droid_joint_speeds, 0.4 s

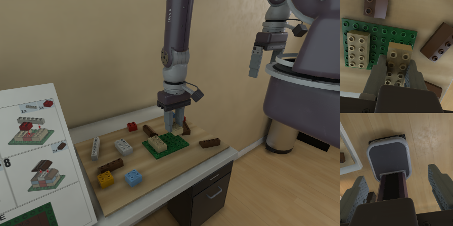R joints -15 15 18 127 0 20 15, 330 -115 228, 0 0 -100, 0 -100 0, 94. L joints 1 43 30 100 2 7 1, 400 196 69, 0 0 -100, 6 -100 0, 31. Torso joints 805. Base. Camera -39 471 379, 77 -45 -45, -51 -86 1

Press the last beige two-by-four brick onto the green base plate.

[0.00, 0.00, 0.00, 0.00, 0.00, 0.00, 0.00, 0.00, 0.00, 0.04, 0.02, -0.01, 0.02, -0.05, -0.01, 0.87, 0.000, 0.000, 0.000, 0.000]
